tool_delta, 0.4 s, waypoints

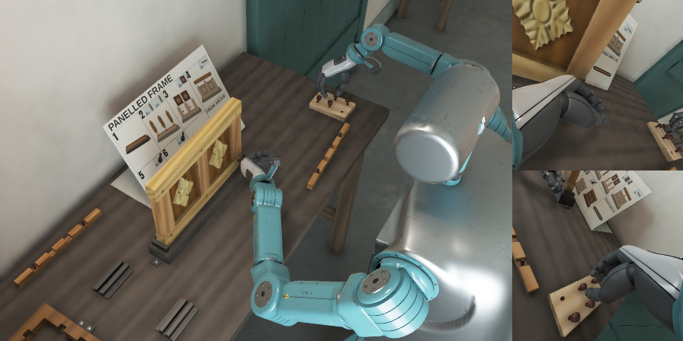R 231 1160 1324, 0 100 0, -100 0 4, 23, tips 15 28 124, 24 66 125, 6 66 125. L 32 1173 1071, 50 31 81, 86 -20 -46, 4, tips 15 -37 125, 21 -56 125, 4 -57 125. Base. Camera 1239, 0 76 65, 100 0 0

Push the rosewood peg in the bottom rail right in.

R503501531500500500491t500505500i500496500m500496500 L501490497499500501502t500500500i500500501m500497501 B500500500
